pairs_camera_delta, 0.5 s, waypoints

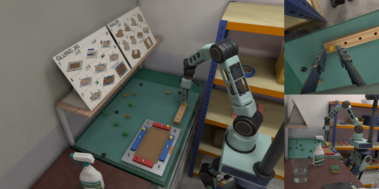R 297 30 1424, 2 79 62, -47 55 -69, 34. Base. Camera 1010, -3 -79 -62

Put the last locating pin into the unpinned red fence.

position x=+0 y=+23 z=+19 rotation rx=+0.4 ry=+0.2 rz=-0.3 | base forward=+0 left=+0 turn_left=+0.0
